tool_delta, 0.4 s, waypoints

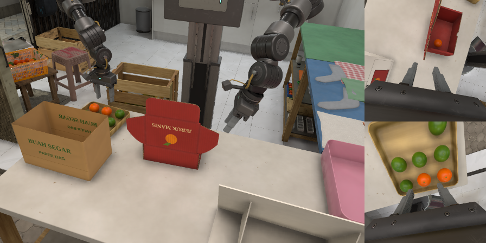R -312 665 1118, 0 100 0, -93 0 37, 60. L 184 534 762, -36 93 9, 21 -2 98, 40. Base. Camera 1533, 3 57 82, 100 -6 0

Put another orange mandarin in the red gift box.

R502500574500500500500 L500500500 B500500500
